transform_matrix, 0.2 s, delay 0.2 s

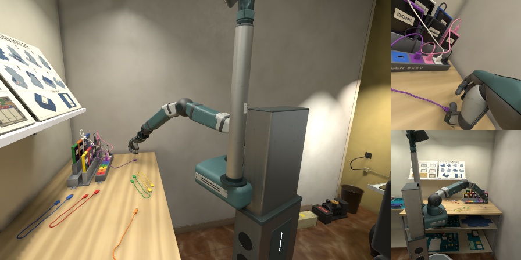R 807 234 61, 10 9 -99, 97 20 11, 11, tips 17 28 106, 18 65 107, 6 43 74. Base. Camera -462 631 501, 79 -58 -20, -59 -81 3
matrix: -0.206 0.974 0.097 0.807 0.976 0.197 0.090 0.234 0.068 0.114 -0.991 0.061; gripper: 0.011; thumb: 0.017 0.028 0.106; index: 0.018 0.065 0.107; middle: 0.006 0.043 0.074
base: 0.000 0.000 0.000

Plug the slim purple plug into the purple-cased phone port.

matrix: -0.321 0.946 0.037 0.803 0.946 0.323 -0.041 0.211 -0.050 0.022 -0.998 0.025; gripper: 0.012; thumb: 0.017 0.027 0.106; index: 0.018 0.066 0.107
